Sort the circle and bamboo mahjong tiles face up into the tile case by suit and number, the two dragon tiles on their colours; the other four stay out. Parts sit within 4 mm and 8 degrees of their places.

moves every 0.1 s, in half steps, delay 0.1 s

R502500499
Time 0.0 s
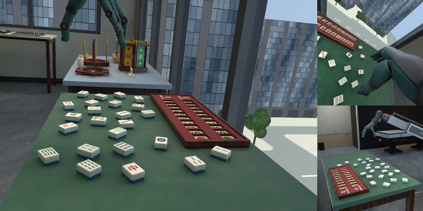C515 R468503391501600500600499501093t515490622i521603619m504605623r487605619l472601598e419464393

hold
Ri501500500r500493502l500498501
Ri502500500m501500500r500464501l501481507
Rm502500500r501442485l504457503
Rm502500500r503441464l509441481
Ri501500500r504464462l509453467
Rr503486473
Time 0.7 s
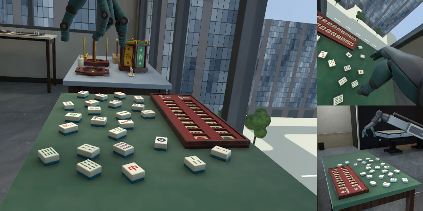C515 R468503391501600500600499501093t515490622i523603619m506605623r489546606l475556601e419464393

Rr501498490l503494489
Rr500499495l502499494
R497508500500506500500t500504500i500497501m500496500r500499497
R493520498500514500500t500507500i500494502m500493500
R485540497500522500500t500510500i500491503m500490500
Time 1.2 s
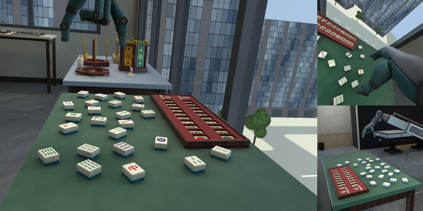C515 R468504391501600500600499500093t515491622i524603619m506604623r491532579l482533571e418465393

R477558493500530500500t500511500i500492502m500489500
R468576492500536500500t500511500i500492502m500489500
R463590491500538503500t500510500i500491501m500490500
R460598490500536503500t500502500i500492501m500495500
R459600489498536501500t500501500m500497500
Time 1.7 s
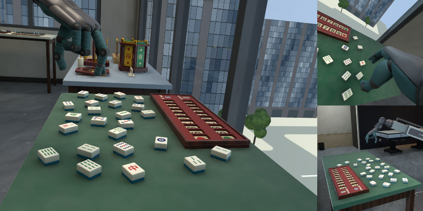C515 R462518390501600500597499476069t515506622i524591623m506589623r491532578l482533570e411479399

R459598489500536500500
R459598489500538500500t500502500
R463592491498536501500t500500499i500501500m500499500
R467582493498536501500t500511499i499495500m500493499r500499497l501499499
R472564493498534501500t500501500i500501500m500499500r500500499l500500501
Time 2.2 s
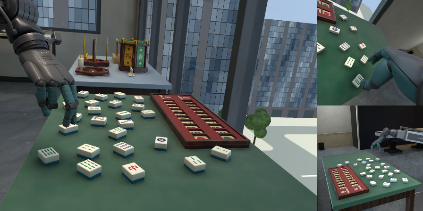C515 R451544387500600500583500445061t515509622i524584623m506585623r491532578l482533570e401502405

R482542493498528501500t500505500i500499500m500497500r500500499l501500500
R492524496501518502500t500497500i500502499m500503500r500500501l500500501
R497512500
Ri500501500
hold
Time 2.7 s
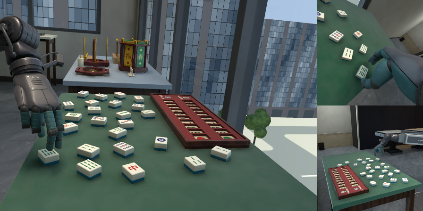C515 R445557386500600500568500426056t515513622i523584623m506583623r491531578l481532570e400510408

hold
hold
R502518499t500501500i500499500m500498500
R504534499500498500500t500504500i500495500m500495500
R504538499t500508500i500492500m500492500
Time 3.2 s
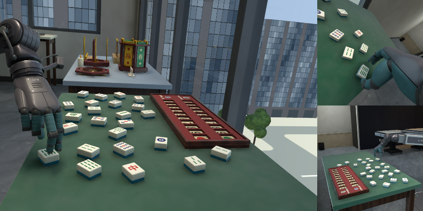C515 R445559386500600500568501427056t515512622i523584623m506583623r491531578l481532570e400511408

R502530499t500510500i500490500m500490500
R500520500t500508500i500491500m500495500
R502512499t500505500i500496500m500496500
Rt500496500i500497500m500498500r500500499
R502504499t500504499i500494499m500495499r500499497l501500498
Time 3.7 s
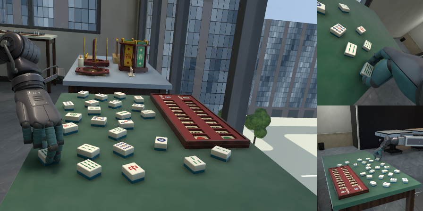C515 R446565386500600500568500427039t515520622i524574623m506574623r491531578l481532570e400517408

Rt501512497i499491499m500493498r500499496l502499496
Rt502516496m500493498r500499496
R501498502t502518496i499490499m500491498r500499496l502500496
R501488502t501514497r500499496l502500496
R503476500500498500500t501512498i499491499m500492499r500499496l501500496
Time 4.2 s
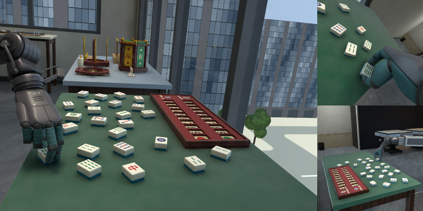C515 R446565386500600500568500427037t515519622i524572623m506572623r492530574l483531565e400517408

R514460502500490500500t501512498m500493499r500499496l501499496
R529448505500482500500t501511498i500493499m500494499r500499496l500499496
R551450511500472500500m500495498r500499496
R572464515500464500500t501511498r500499496l500500498
R591478521500460500500i499494499r500500496l501501498
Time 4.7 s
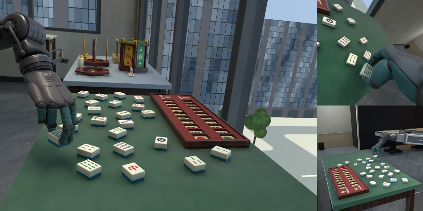C515 R453554388499600500579500439038t515518622i524571623m507571623r492528568l483530559e404508406

R604488524500460500500t501510498
R608496526502460499500
R608500526502460499500r500500497
R608500526500460497500
R611502526500460497500
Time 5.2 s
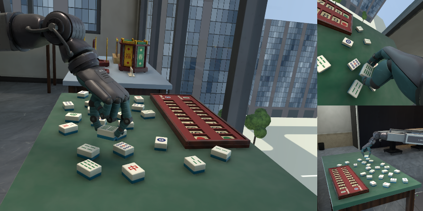C515 R480551394499600499596501472038t515518622i524571623m507571623r492528565l484531557e426505403

R608504526502460499500
R608506526502460499500
R598508523502460499500
R585508518502462499500
R561506514502468499500
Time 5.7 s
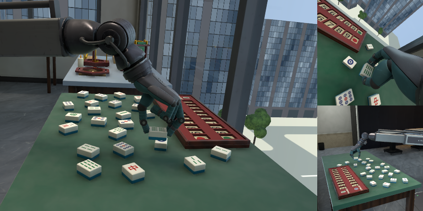C515 R507552401499600499600501508038t515518622i524571623m507571623r492528565l484531556e454505400

R540506510502474499500
R521504504
R507502500502496499500
hold
hold
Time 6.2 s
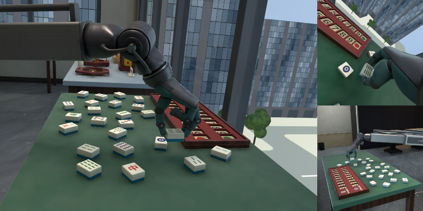C515 R515553402499600500597501523038t515518622i524571623m507571623r492528565l484531556e465506397

hold
B504505500
B511515500
Rt502510498l500500501 B519526500
B525535500
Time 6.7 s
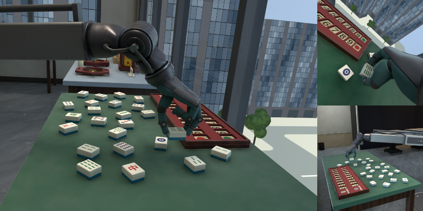C515 R517553406500600500597500522038t515518622i524571623m507571623r492528565l484531556e466506399

B531543501
B535549501
B537551500
B537551500
B536549501
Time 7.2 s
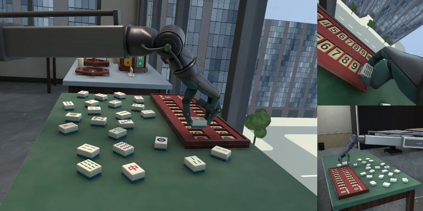C515 R535553431500600500597500523038t516518622i524571623m507571623r492528564l483531557e482506423

B533546501
B529540500
B522530500
B515520500
B507510500
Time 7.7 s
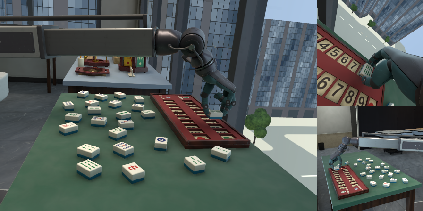C515 R550554453499600500597501523038t516518622i524571623m507571623r492528564l483531557e498506446

hold
hold
hold
hold
hold
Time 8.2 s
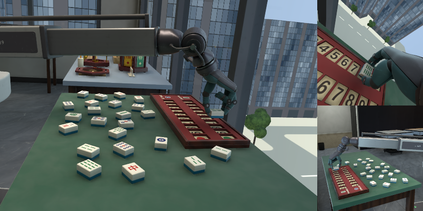C515 R550553454500600500597500523038t516518622i524571623m507571623r492528564l483531557e500506448

hold
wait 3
R505514494
R509530488
R509534488500498500500
R507528492
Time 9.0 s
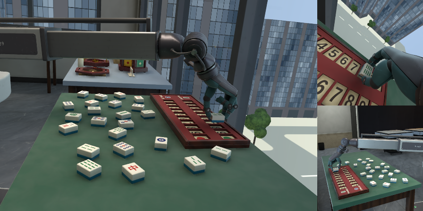C515 R551558453499600500597501523038t516518622i524571623m507571623r492528564l483531557e501509447

R504520495
R500516497
R500512500
R500508500
hold
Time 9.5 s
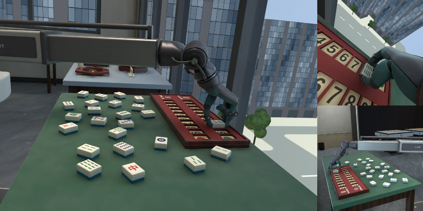C515 R552562452500600500597500524038t516518622i524571623m507571623r492528564l483531557e502514446

hold
Rt500505499i500497500m500498500r500500499
R500500500t500500501i500499500m500501500r500500499l500500499
Rt500499500i500501500r499500500l500500499
Rr499500500l500500501
Rt500499500i500501500m500501500r500500501l500500501
R502498499t500499500i500501500m500502500r501500500
R502488499t500495500i500505500m500505500
R499476498t500493500i500511500m500510500r500500503l500499505
R490466490500502500500t499494500i500511500m500510500r499502509l500501509
